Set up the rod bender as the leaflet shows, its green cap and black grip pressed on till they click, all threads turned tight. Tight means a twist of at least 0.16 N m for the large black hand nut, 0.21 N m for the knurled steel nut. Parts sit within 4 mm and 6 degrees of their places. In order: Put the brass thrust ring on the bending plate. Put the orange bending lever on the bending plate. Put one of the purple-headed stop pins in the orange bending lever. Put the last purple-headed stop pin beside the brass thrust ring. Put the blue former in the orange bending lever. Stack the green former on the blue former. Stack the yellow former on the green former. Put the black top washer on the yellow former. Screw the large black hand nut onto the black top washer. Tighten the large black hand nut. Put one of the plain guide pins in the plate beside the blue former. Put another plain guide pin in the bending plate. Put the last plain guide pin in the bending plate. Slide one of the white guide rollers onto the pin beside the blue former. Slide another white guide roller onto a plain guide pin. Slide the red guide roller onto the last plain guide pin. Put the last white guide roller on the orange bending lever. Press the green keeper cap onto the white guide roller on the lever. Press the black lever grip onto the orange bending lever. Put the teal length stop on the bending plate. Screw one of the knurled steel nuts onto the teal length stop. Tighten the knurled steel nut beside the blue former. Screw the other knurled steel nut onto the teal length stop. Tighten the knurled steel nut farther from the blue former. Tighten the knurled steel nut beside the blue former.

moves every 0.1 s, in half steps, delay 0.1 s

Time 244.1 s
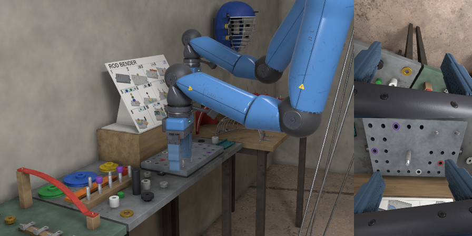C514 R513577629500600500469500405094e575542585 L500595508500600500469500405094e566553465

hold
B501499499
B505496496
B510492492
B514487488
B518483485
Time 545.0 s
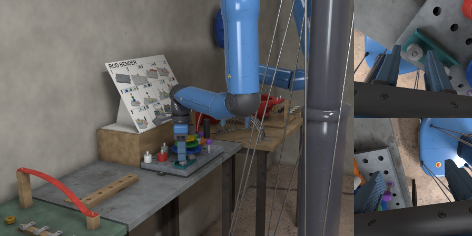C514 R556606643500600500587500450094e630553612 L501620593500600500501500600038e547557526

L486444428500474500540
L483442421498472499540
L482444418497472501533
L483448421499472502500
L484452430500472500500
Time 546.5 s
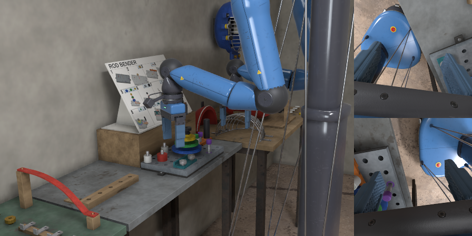C514 R556606643500600500587500450094e630553612 L495597562500600500460500592094e563553523

L514514540500500500460
L520522564
L525530582
L530536592501498498462
L533538599
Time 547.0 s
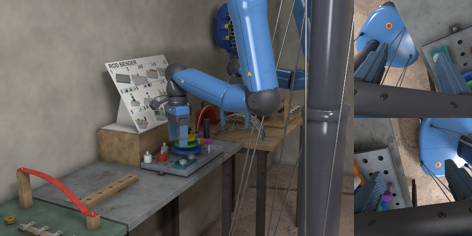C514 R556606643500600500587500450094e630553612 L500603578500600499460500592060e553555521

L533538599
L532538596
L530538592503498499500
L526536577
L518530553501498498500
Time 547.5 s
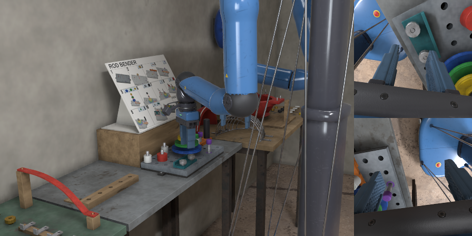C514 R556606643500600500587500450094e630553612 L508614604500600500459500591043e541557533

L509520530
L504508512
hold
hold
L498516499502500501500
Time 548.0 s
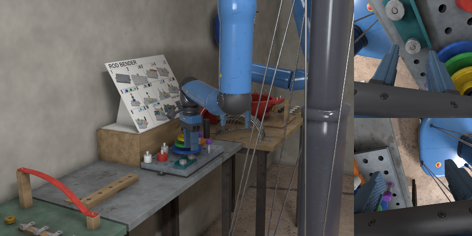C514 R556606643500600500587500450094e630553612 L510618610501600500458500591043e540557536

L500530500
L500534500
L500530500500502500500
L500518500
hold
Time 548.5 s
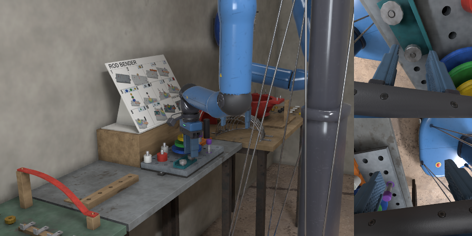C514 R556606643500600500587500450094e630553612 L510625610500600500459500591043e540557536

hold
L500498500502500501460
L500500500500500500460
L500500500500500500460
hold
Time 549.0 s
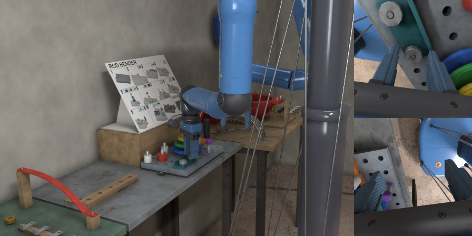C514 R556606643500600500587500450094e630553612 L510626610500600501459500591043e540557536

L498498499500500500461
hold
hold
hold
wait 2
L500500500499542502500
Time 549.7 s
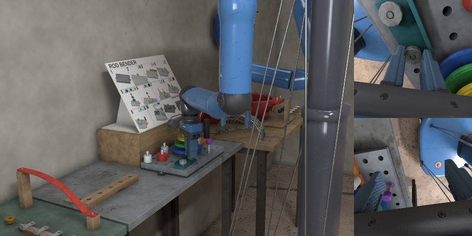C514 R556606643500600500587500450094e630553612 L510626610500600501459499591026e540557536

L500500500499578502500
L500500500500558500500
L500500500500524500500
hold
hold
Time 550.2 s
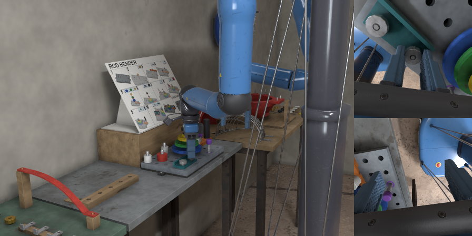C514 R556606643500600500587500450094e630553612 L510626610500600500495500600027e540557536

hold
hold
L501500498
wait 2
L503502499500524500500
L503502499500544500500
L501500498502534501500
hold
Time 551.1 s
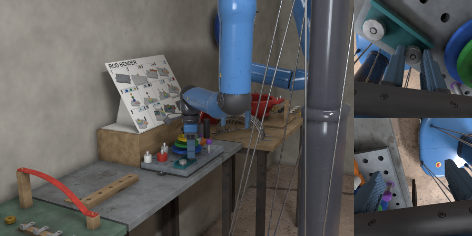C514 R556606643500600500587500450094e630553612 L510626610500600500514500599027e540557536

hold
L500500500500532500500
L500500500500558500500
L500500500500542500500
L500500500500518500500
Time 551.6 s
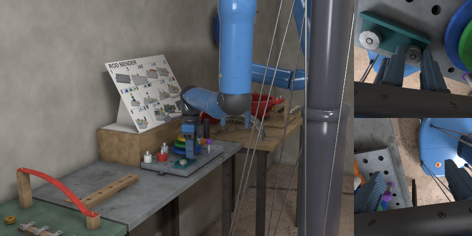C514 R556606643500600500587500450094e630553612 L510626610499600501539500592027e540557536

hold
hold
L500500500500504500511
hold
hold
hold
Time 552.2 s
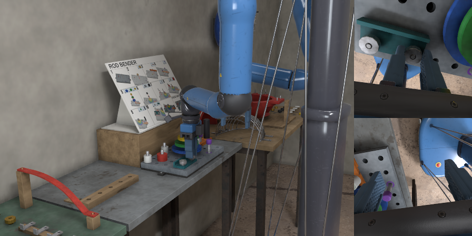C514 R556606643500600500587500450094e630553612 L510626610500600500543500590038e540557536

hold
L500500500500500500500
L500498500
L500490500500498500500
L499480494500494500500
L495470482500486500500
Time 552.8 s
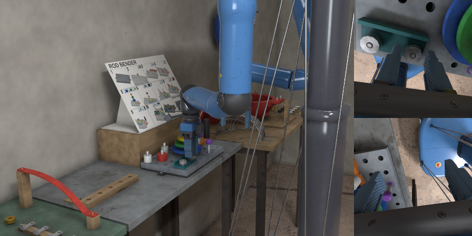C514 R556606643500600500587500450094e630553612 L510623609500600500541500591038e540557535

L492460466500478500540
L486450442500474500540
L479444426500474500540
L479444419500474500540
L479446416500472500540
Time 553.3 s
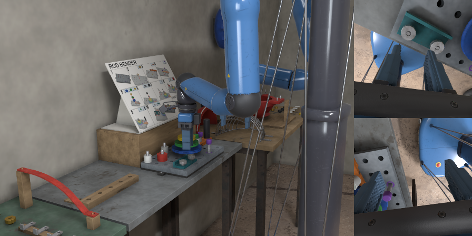C514 R556606643500600500587500450094e630553612 L506610593500600501519499598052e547556524

L479448419498470499540
L481452427498472499528
L484462441498478499500
L489474459497484501500
L493486478499492502500
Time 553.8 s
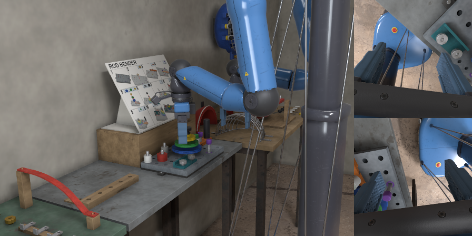C514 R556606643500600500587500450094e630553612 L501598575500600501495499600094e557554519

hold
hold
hold
hold
hold
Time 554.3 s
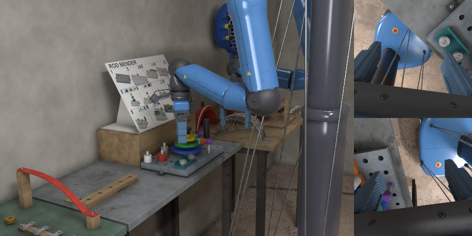C514 R556606643500600500587500450094e630553612 L501597574500600501495499600094e557554519

hold
hold
hold
hold
hold
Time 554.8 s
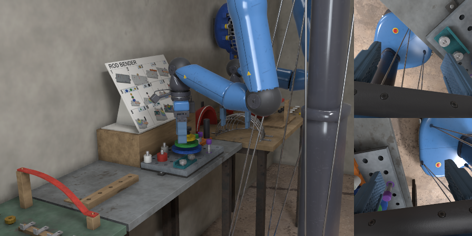C514 R556606643500600500587500450094e630553612 L501597574500600501495499600094e557554519

done
